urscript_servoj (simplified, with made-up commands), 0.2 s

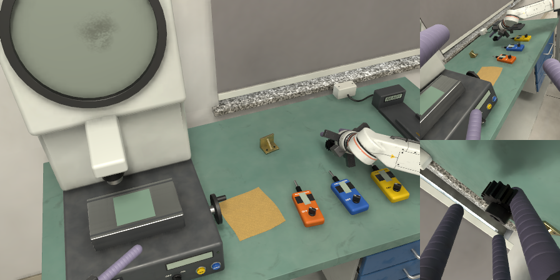R joints 114 111 67 114 12 77 -46, 502 -750 88, 52 -63 -57, -37 44 -82, 58. L joints 142 37 31 88 65 -88 98, 608 76 379, -15 -98 -12, -99 16 -6, 116. Torso joints 656. Camera 285 349 1048, 40 -63 -66, -87 -48 -7
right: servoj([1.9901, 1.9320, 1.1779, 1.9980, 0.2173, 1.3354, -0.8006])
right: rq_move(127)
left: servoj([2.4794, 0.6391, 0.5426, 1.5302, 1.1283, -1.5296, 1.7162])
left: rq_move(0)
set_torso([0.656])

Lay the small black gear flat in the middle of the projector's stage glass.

right: servoj([1.9926, 1.9304, 1.1954, 2.0120, 0.2373, 1.3409, -0.8288])
right: rq_move(214)
left: servoj([2.4797, 0.6405, 0.5420, 1.5309, 1.1280, -1.5301, 1.7158])
